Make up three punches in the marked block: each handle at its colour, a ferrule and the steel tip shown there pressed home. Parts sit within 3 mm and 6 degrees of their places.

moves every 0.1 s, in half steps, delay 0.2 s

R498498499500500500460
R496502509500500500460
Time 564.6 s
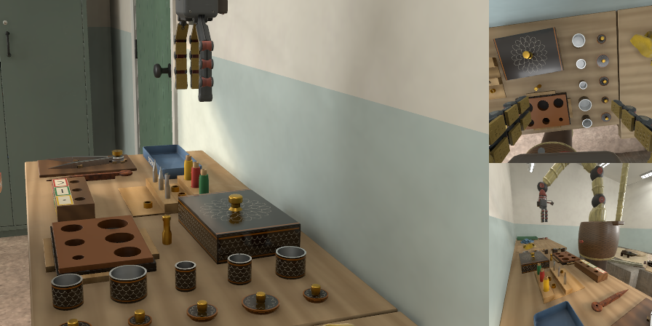C514 R483534501500600500526500403132e409388499

R496508524500500500460
R493518550500498500500
R491528575
R489534594500498500460
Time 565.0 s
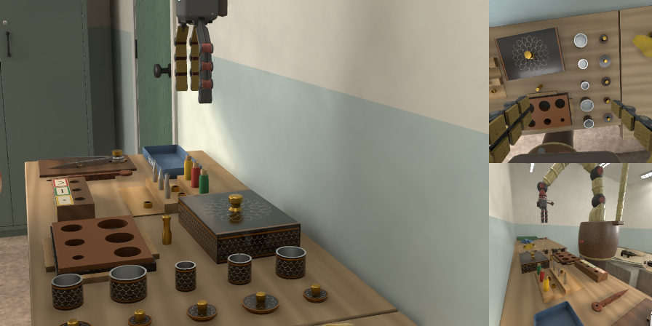C514 R483535504500600500526500403130e410389500

R489536603501498498460
R489538604501498498460
R489538603503498499465
R490538601503498499500
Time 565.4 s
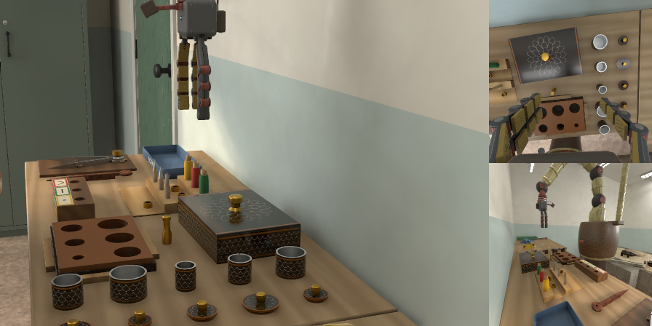C514 R481543523500600499527499404097e413392509

R488540600503498499500
R489540603503496499500
R489538603
R490538601
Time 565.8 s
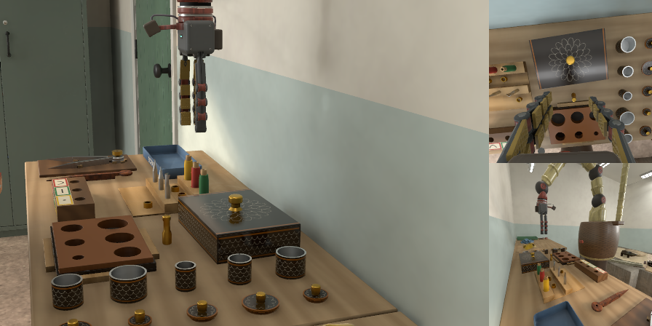C514 R479551544500600499528499404067e417398520

R490538601503498499500
R490538601
R492538602503498499500
R492538602502498501500
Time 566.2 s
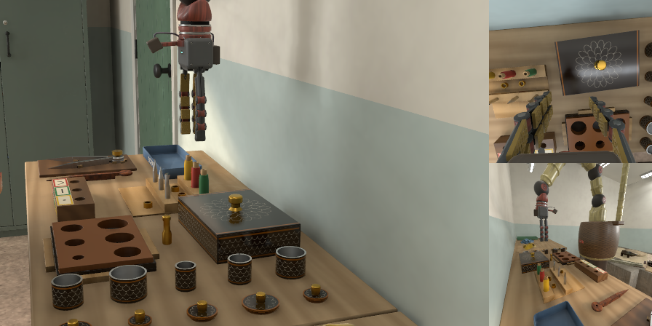C514 R477560565500600499530499405067e421405533

R492538602
R490540601503498499500
R489542598503496499500
R491544594
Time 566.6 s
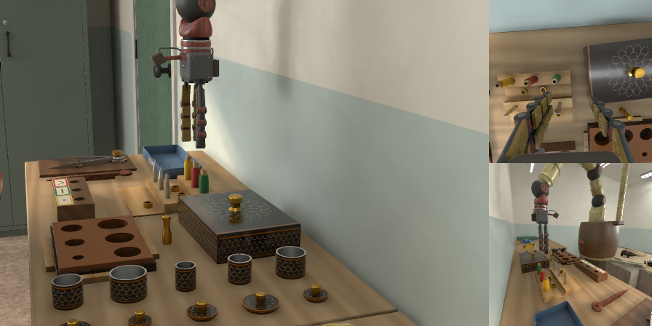C514 R475569586499600499531499405067e423414546

R492544591503498499500
R493538576
R494526552503498499500
R499512528
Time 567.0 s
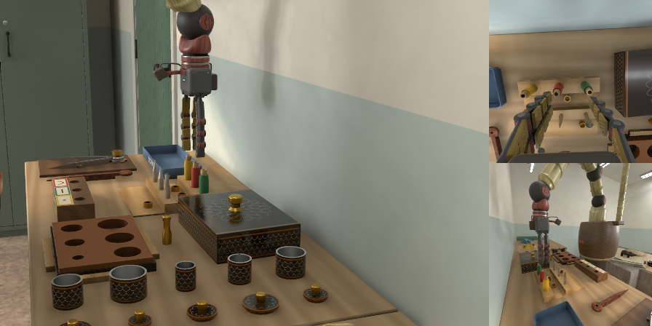C514 R474579606500600499533499405067e424426559

hold
hold
hold
hold
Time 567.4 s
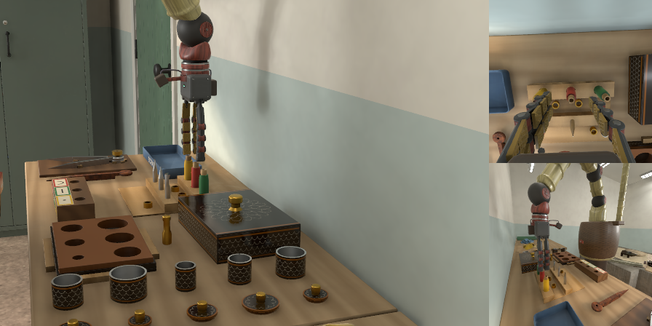C514 R473582611500600499533499406067e423431564

R498496499
R497494497
R497492497
hold
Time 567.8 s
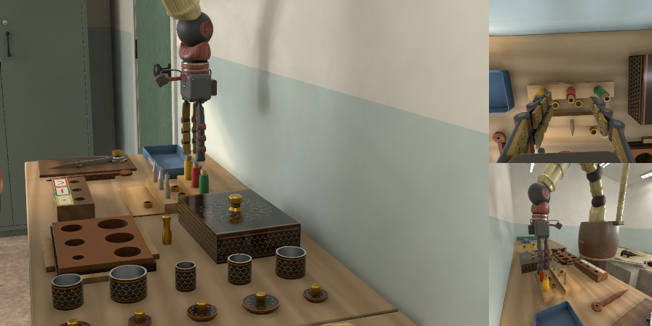C514 R473582611500600500533500406067e424431564

hold
hold
R499516497500500500460
R499536497500500500460
R498554495500500500460
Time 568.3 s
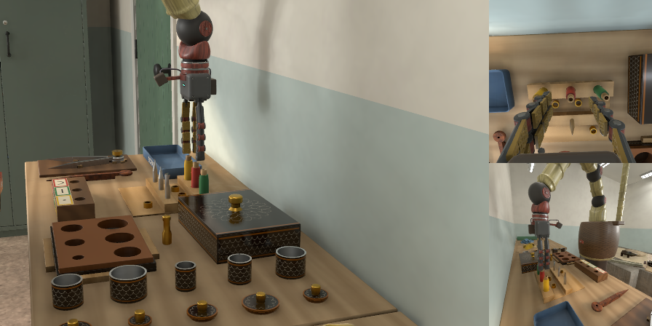C514 R473581611500600500533500406067e423430563

R499554497
R497542497
R497522497501500498460
R499504497501500498460
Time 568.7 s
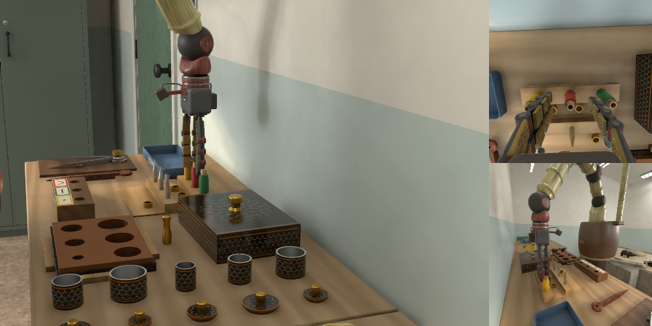C514 R473591611500600499533499406061e426438566

R497500497502500501460
R499498497502500501464
hold
hold
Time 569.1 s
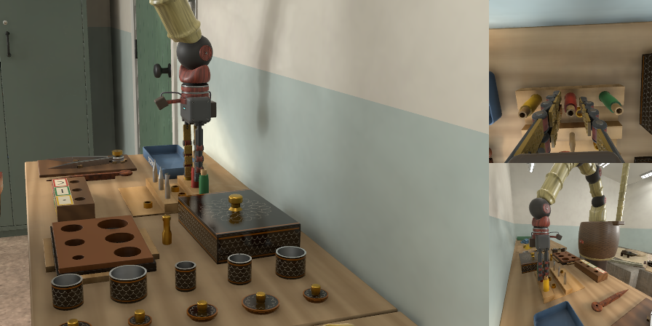C514 R473594611500600500533500406028e426440566

R499494497
R497482497
R497468497
R498444499
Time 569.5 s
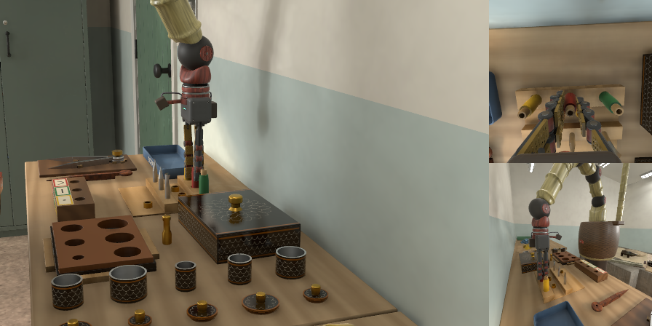C514 R473595611500600500533500406020e427440566

R495426498
R484408497
R464404493
R433424492
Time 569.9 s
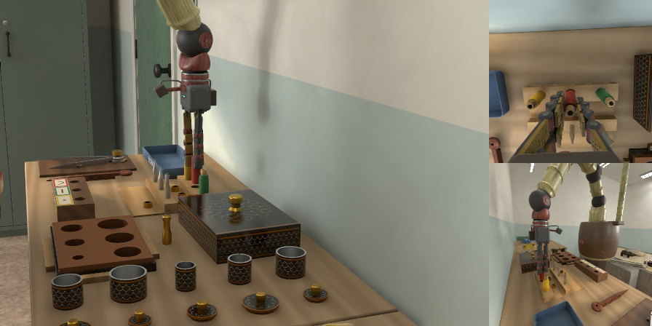C514 R473585611500600501533500406020e424433564

R403456487
R386484486
R385494488
R385500488
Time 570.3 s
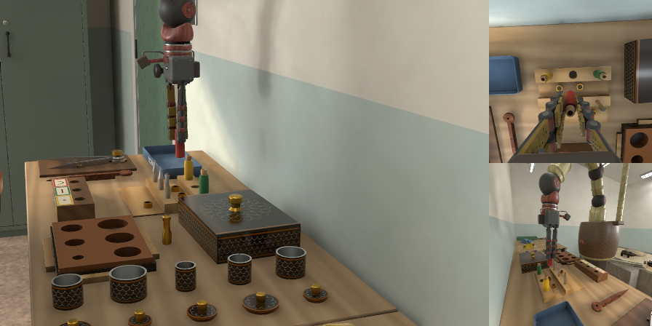C514 R461571610500600500533500406019e415419561

R385502488
R383500487
R383500487
R383504487
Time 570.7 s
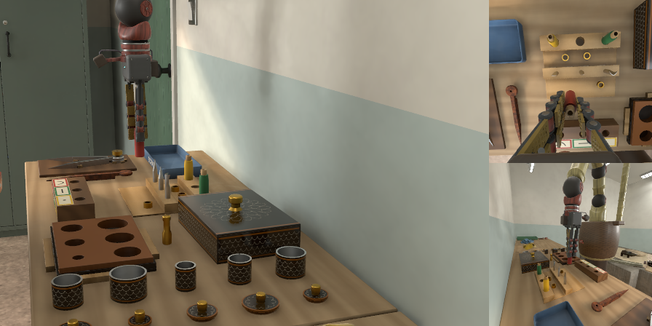C514 R438571608501600500533500406019e403412561

R388512487
R398530488
R416546491
R448552494
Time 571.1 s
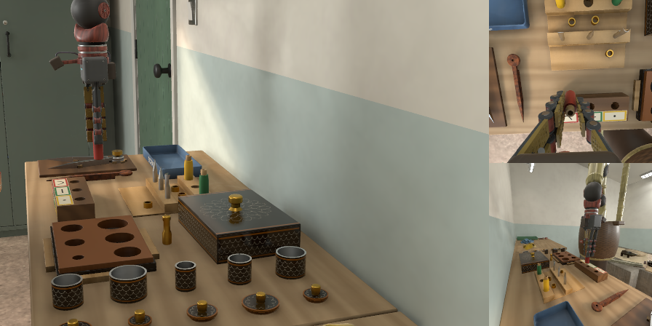C514 R414572606501600500533500406019e391409563

R477544497
R497522497
R500506496
hold
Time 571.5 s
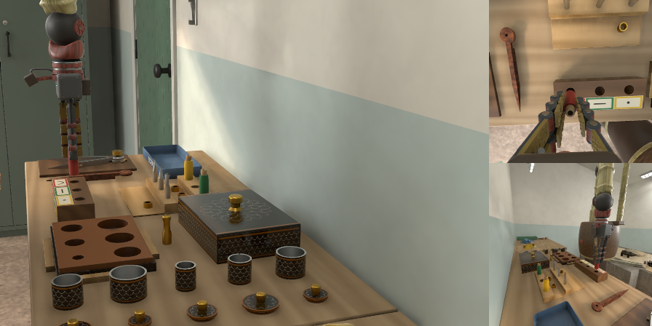C514 R402582605500600500533500406019e387414569

hold
hold
R500502500
R501510498
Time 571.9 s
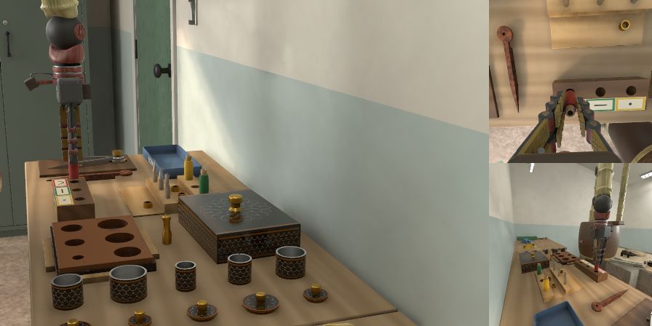C514 R403583604500600500533500406019e387415569

R501514498
R499516497
R497528497
R497544497
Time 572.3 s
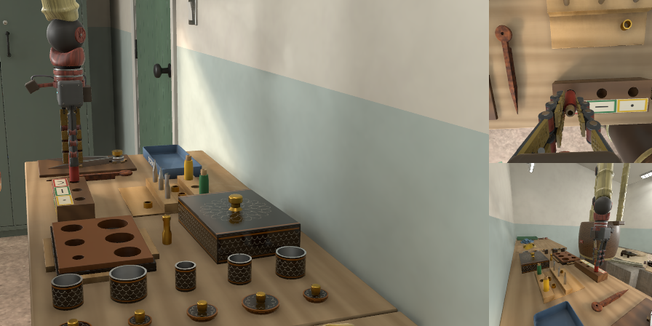C514 R403585605500600500533500406019e388417570

R497556497
R500546500
R500514500
hold
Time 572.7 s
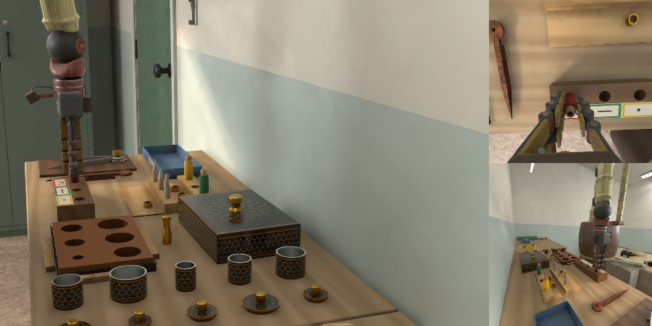C514 R402592604500600500533500406019e389423574

hold
R499498497502500501540
R499496497500500500540
R499496497500500500540
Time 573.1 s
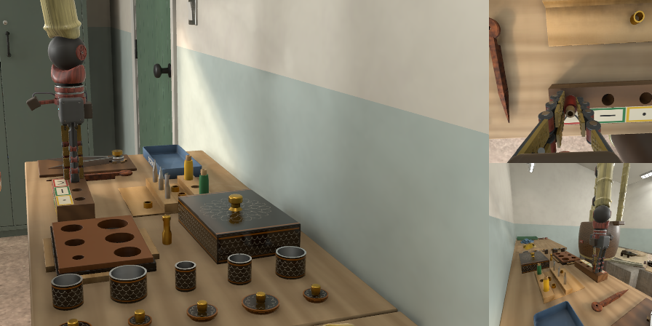C514 R403594605500600500533500406019e390425575

R499496497501500498540
R499496497500500500540
R497492497500500500540
R498476499500500500540
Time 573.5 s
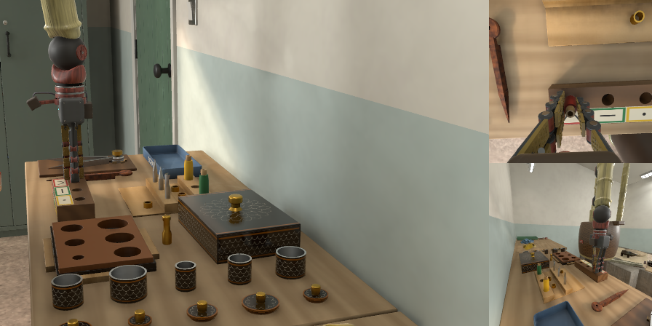C514 R403594605500600500533500406021e390424575

R501458498
R515440496
R533436490
R567452488
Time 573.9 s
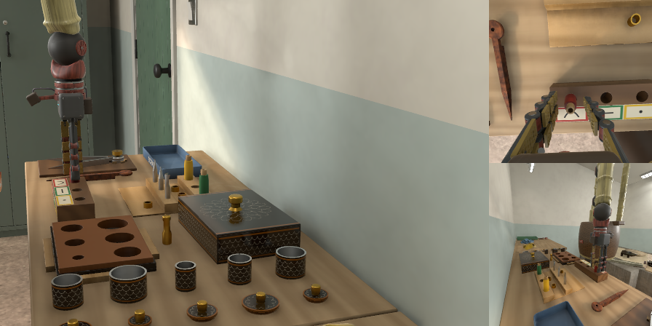C514 R403591605500600500533500406051e389421573

R594478485500500500500
R610494483
R615498483
R611498482
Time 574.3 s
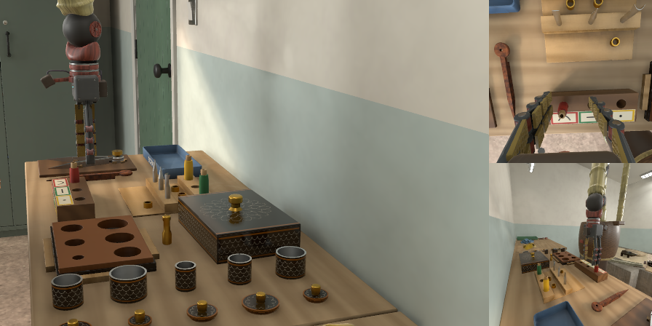C514 R412582603500600500533500406066e395415566

R609496481
R608496483
R611498482
R612498484
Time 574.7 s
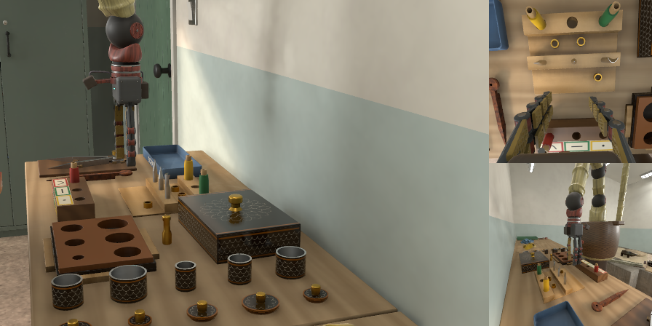C514 R438582600499600500533501406066e408418562

R611498482
R608498484
R600498483
R577496488
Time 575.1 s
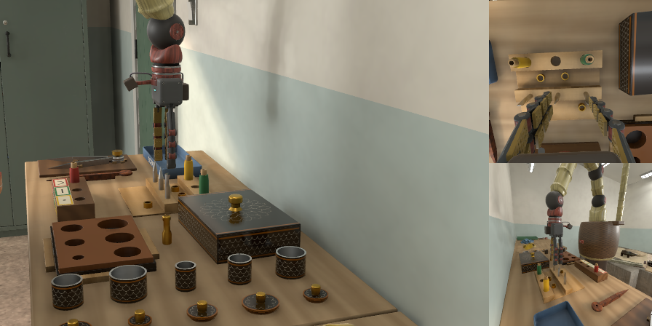C514 R461582597499600500533500406066e420423557

R551496490
R524496495
hold
hold
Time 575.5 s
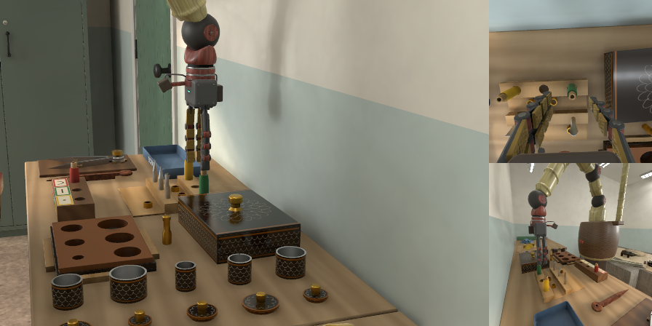C514 R478582595499600500533500406066e428428555

R497496497
hold
hold
R499514497500500500460
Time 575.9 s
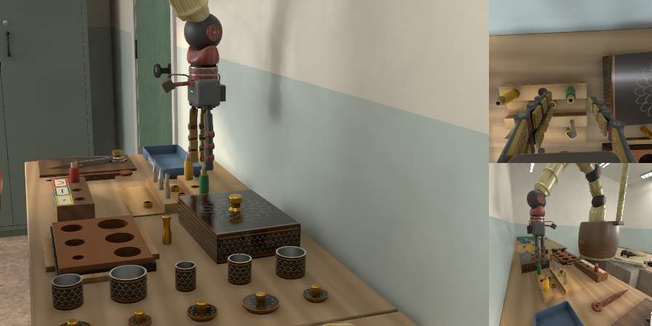C514 R479582595500600500533500406066e428428554

R498532499500500500460
R496548498500500500460
R498548499
R497538497501500498460
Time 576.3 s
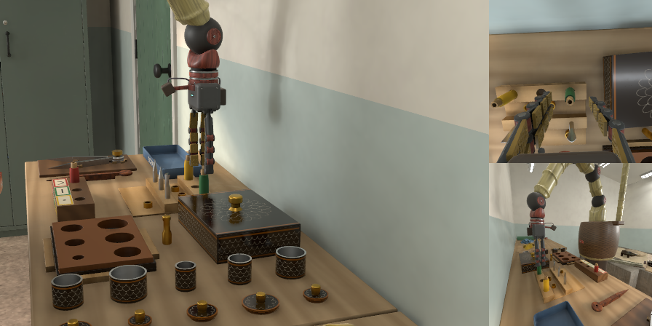C514 R479584594500600500533500406066e429431555

R497520497501500498460
R501504498501500498460
R499498497500500500460
hold
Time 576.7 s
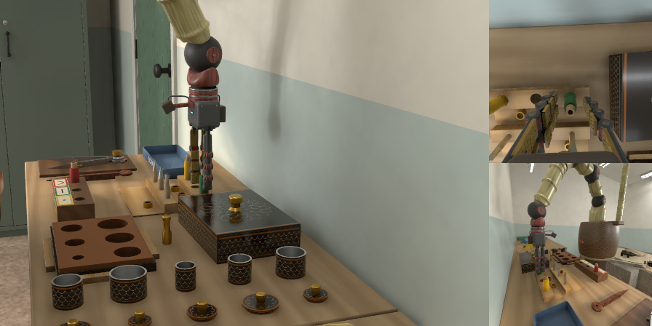C514 R479594594500600500533500406041e431437557

hold
hold
R499494497
R499484497
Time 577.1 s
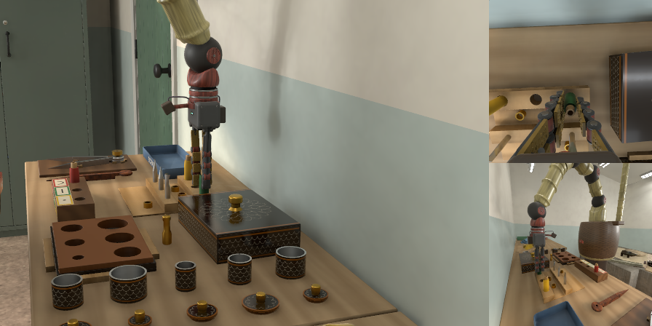C514 R479594594500600499533500406020e431438557

R499468497
R499444497
R495424498
R482408496
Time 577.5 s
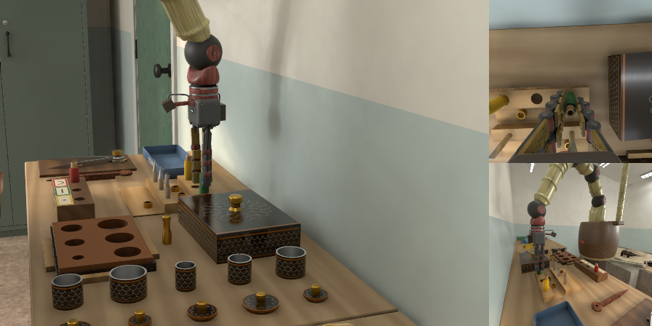C514 R479592594500600500533500406020e431436557

R463406494
R433426492
R404456490
R388484487
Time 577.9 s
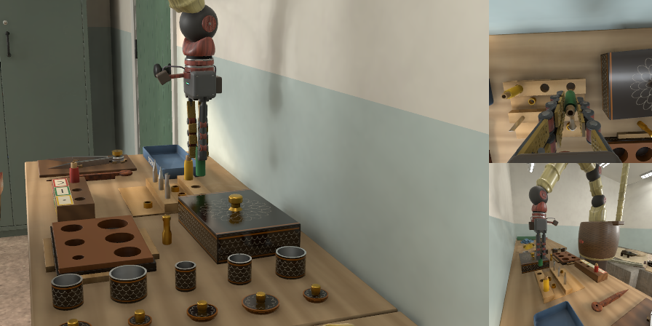C514 R476576594500600500533500406019e424422553

R383496487
R385500488
R386500486
R386500486
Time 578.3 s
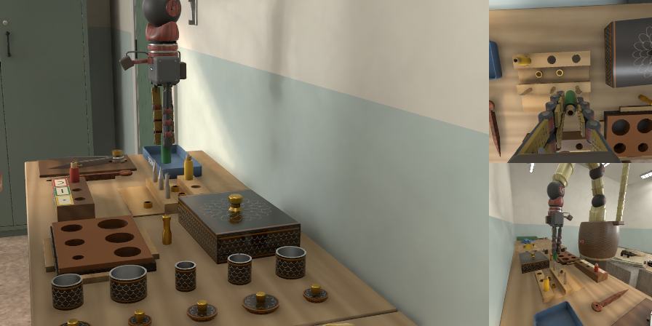C514 R455570592501600500533499406019e412412552

R383502487
R383506487
R388512487
R398530488
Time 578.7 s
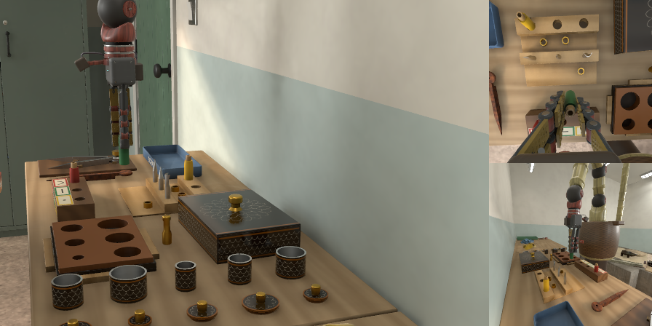C514 R432571590501600499533499406019e401407553

R415544490
R448550494
R477542497502500501500
R496524498
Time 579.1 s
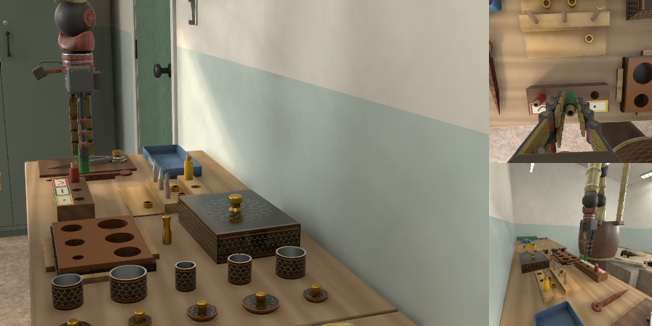C514 R411577588501600499533499406019e392408558

hold
R499496497
hold
hold
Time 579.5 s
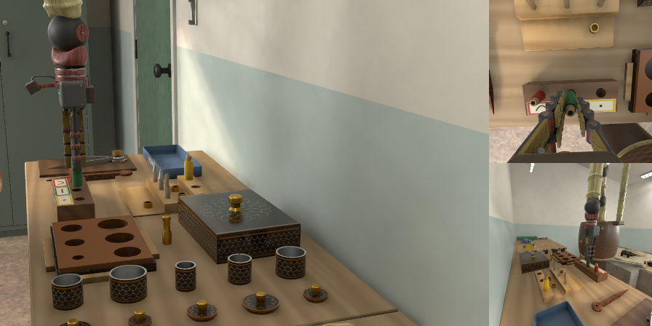C514 R409583588500600500533500406019e393413561

R498504499
R499510497
R499516497
R499516497
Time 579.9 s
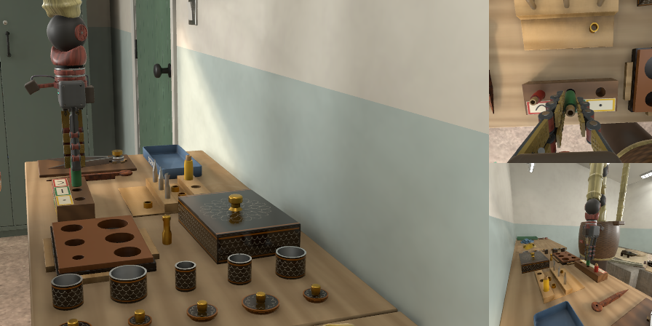C514 R408583588500600500533500406019e393413561

R499528497500500500500
R499538497
R499540497
R498528499
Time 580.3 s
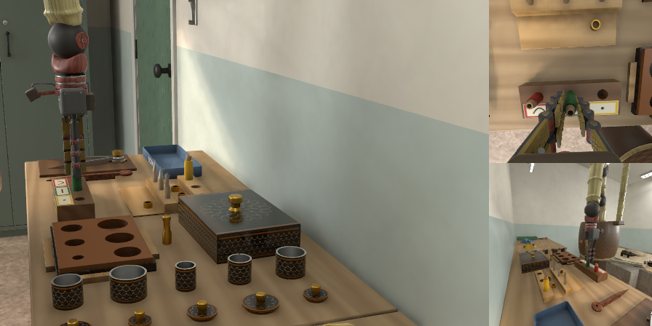C514 R408588588500600500533500406019e394417564

R498512499
R497504497
hold
hold
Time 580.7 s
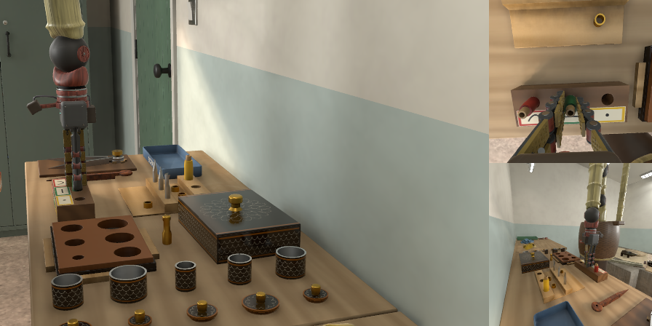C514 R409594588500600499533499406019e396422567

R497500497500500500540
R497498497500500500540
R497498497500500500540
R497496497500500500540
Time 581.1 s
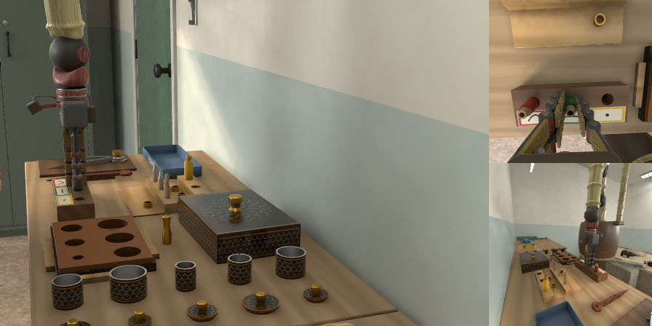C514 R409594588500600499533499406020e396422567

R499494497500500500540
R499490497
R499476497
R501458498
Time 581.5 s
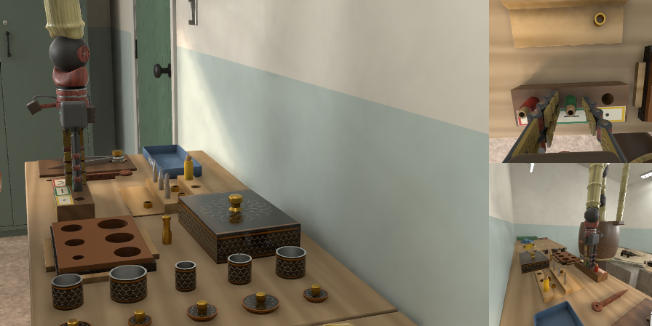C514 R408594588500600499533499406047e396422567

R516440509
R536434523
R566452543
R587480556500500500500
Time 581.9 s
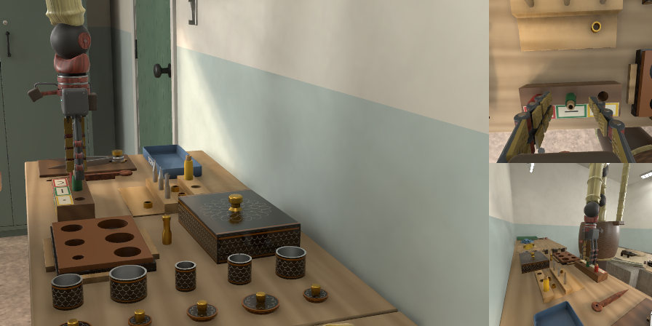C514 R409587589500600499533499406066e394416564

R600498566
R601500567
R599498564
R595496562
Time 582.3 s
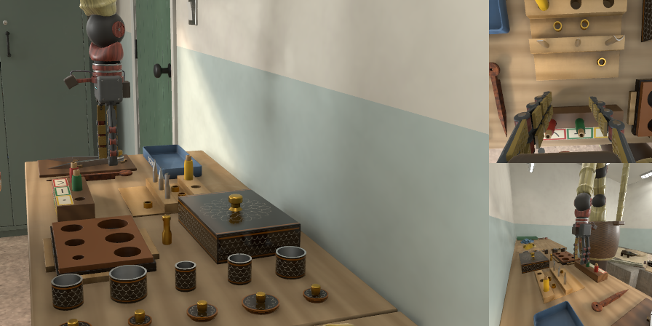C514 R428582602499600499534499406066e401416563

R597496563
R599496564
R597498563
R591498560
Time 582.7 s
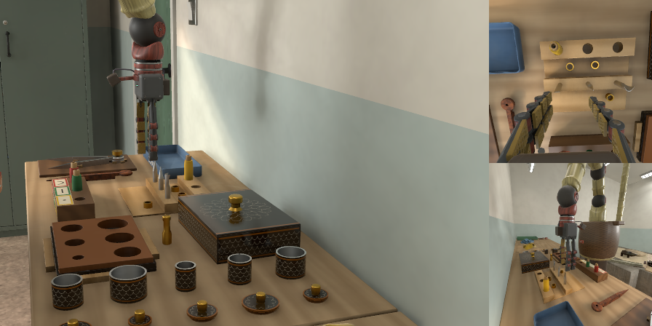C514 R448582615499600499534499406066e410424567

R569498546503500497500
R546496529
R521494512
hold
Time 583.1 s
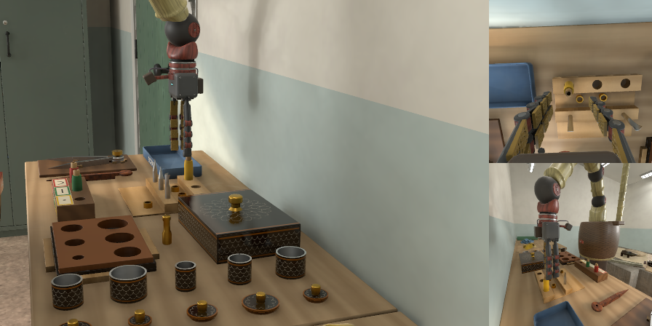C514 R465583626499600499533500406066e418434571

hold
hold
R499498497500500500500
hold
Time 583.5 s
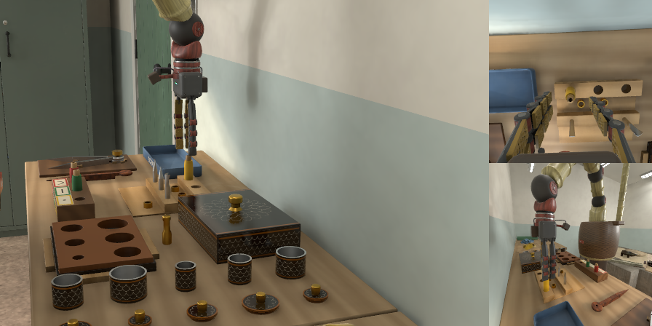C514 R467582627500600500533500406066e419436571

hold
R497512497500500500460
R497530497500500500460
R497548497500500500460
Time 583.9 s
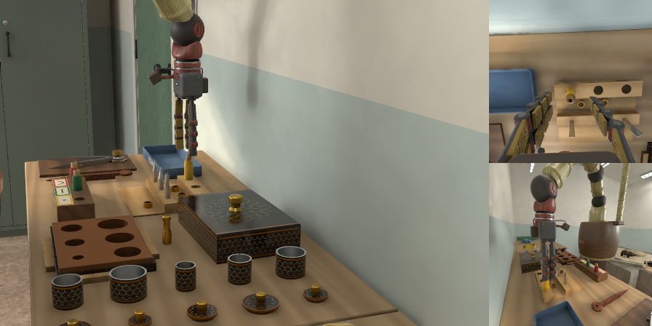C514 R467583627500600500533500406066e419436571

R500550500
R499538497
R499520497503500499460
R499502497503500499460
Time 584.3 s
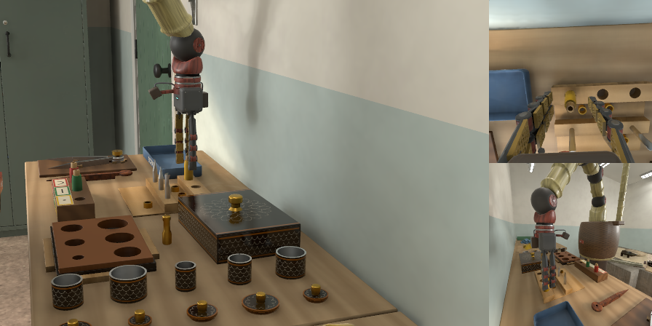C514 R467593627500600499533500406060e421443573

R497498497500500500460
R498494499500500500460
R498496499
hold
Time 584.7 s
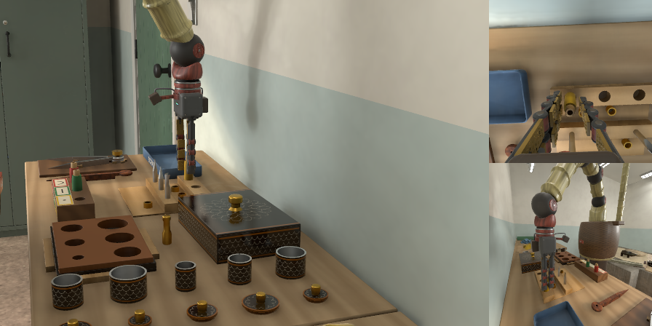C514 R467594627500600500533500406026e421445574

R499494497
R499484497
R499470497
R499450497
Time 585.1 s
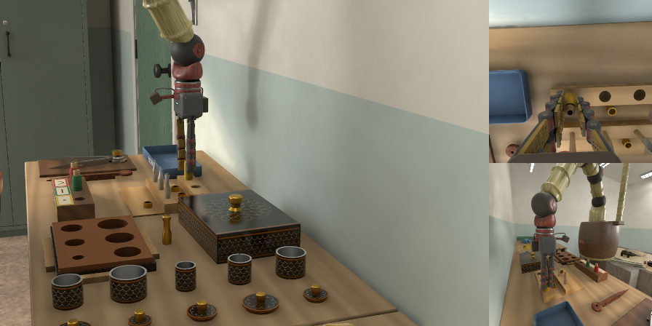C514 R467594627500600500533500406020e421445574

R495432496
R490412489
R479404478
R460420456
